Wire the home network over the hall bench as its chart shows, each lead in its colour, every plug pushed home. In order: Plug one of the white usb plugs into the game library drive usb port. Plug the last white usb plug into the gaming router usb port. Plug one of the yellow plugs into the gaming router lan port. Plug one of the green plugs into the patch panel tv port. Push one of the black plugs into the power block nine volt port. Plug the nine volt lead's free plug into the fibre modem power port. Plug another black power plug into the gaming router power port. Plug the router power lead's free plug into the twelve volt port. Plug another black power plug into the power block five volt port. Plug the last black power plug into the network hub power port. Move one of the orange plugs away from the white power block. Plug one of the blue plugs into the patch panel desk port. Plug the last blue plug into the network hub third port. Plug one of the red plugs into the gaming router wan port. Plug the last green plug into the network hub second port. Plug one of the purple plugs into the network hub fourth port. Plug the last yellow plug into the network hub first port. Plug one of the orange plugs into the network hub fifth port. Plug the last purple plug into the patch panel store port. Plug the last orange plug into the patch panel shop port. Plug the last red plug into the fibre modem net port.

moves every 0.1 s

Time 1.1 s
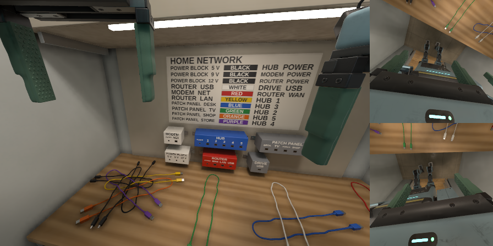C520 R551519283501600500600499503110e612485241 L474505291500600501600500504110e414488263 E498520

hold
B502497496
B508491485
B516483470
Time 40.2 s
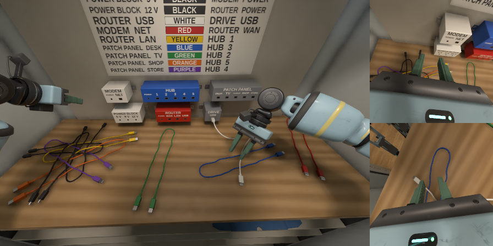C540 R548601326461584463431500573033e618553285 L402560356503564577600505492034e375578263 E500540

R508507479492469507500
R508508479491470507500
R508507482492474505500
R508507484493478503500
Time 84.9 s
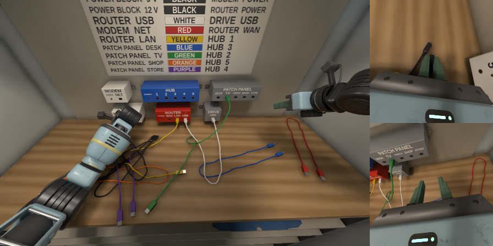C540 R589566356492564576599500511034e641534254 L409615364431571516522500597011e421595285 E500540

hold
hold
L501502501e493497501
Le486491503
L501502501e483488504
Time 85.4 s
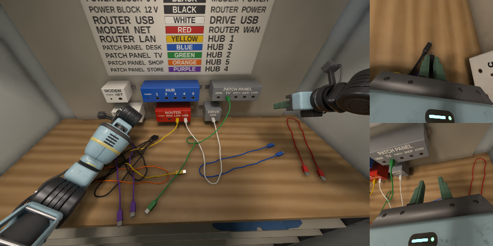C540 R589565356492564576599500511034e641534254 L409614364431570516523500597011e418592286 E500540

Le484486504
L501501501e485485504
Le486484504
R500501501 Le486484504
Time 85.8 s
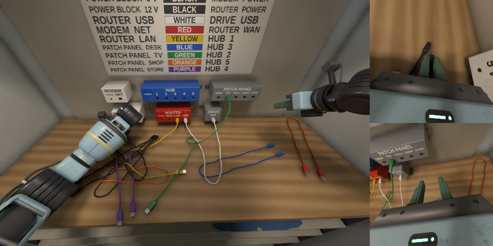C540 R589565356492564576599500511034e641534254 L409615364431571516523500597011e412586288 E500540

Le487483504
Le490484504
hold
hold
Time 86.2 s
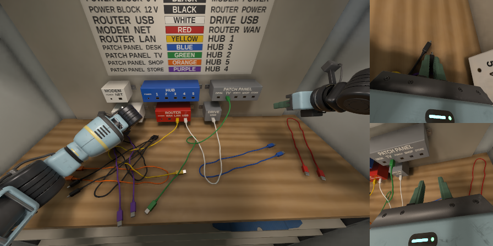C540 R589565356492564576599500511034e641534254 L409615364431571516523500597011e408580289 E500540

hold
L501499501
L506490500501500500500
L512479498501501500500
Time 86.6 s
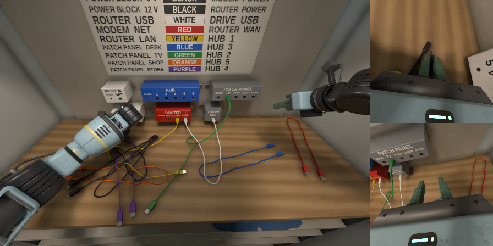C540 R589565356492564576599500511034e641534254 L409615364431571515523501597011e408580289 E500540

L520467497501505500500e497485506
L524461496500510500500e487467508
L519469497500519500500e476466502
L512483498500527500500e469481491
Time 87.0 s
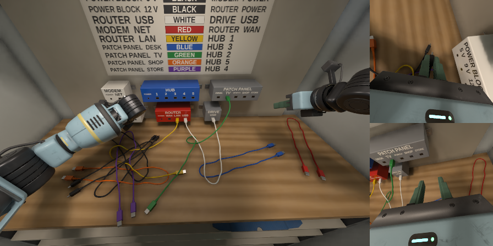C540 R588565356492564576599500511034e641534254 L418600362433570524534499594011e403569291 E500540

L509493499500531500500e468493484
L509494500500532500500e468495481
L510494499500532499500e469495479
L510494498501532499500e470499477
